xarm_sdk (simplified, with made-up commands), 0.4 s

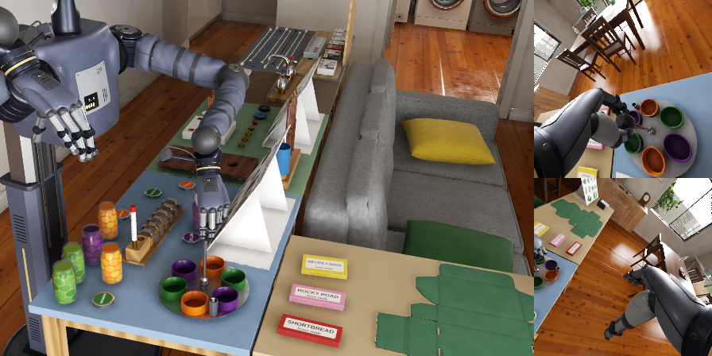R 385 -458 537, 0 0 -100, 100 0 0, 96, tips 15 -12 123, 21 106 124, 4 106 125, -13 107 122, -28 104 102. L 503 -115 186, 0 1 -100, -58 82 1, 25, tips 15 -26 124, 24 -65 125, 6 -66 125, -10 -40 58, -21 -41 52. Base. Camera 1057 -1274 1034, -29 83 -48, 93 36 7
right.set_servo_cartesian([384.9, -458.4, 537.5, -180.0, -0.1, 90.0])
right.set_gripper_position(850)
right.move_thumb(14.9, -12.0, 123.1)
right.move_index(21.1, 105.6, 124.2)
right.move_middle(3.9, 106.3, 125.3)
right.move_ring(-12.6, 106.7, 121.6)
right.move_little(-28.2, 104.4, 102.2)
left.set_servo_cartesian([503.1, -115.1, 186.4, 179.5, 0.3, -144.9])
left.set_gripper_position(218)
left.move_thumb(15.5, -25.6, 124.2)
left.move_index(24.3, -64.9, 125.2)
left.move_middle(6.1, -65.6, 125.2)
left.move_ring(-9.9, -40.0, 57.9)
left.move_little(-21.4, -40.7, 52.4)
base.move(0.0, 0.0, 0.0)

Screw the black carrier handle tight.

right.set_servo_cartesian([384.6, -458.4, 537.5, -180.0, 0.0, 90.0])
left.set_servo_cartesian([504.3, -114.9, 187.0, 180.0, 0.2, -177.9])
left.set_gripper_position(86)
left.move_thumb(14.5, -41.3, 120.3)
left.move_index(22.8, -57.8, 123.1)
left.move_middle(5.5, -57.6, 122.4)
left.move_ring(-10.6, -41.6, 56.4)
left.move_little(-21.2, -41.5, 51.6)
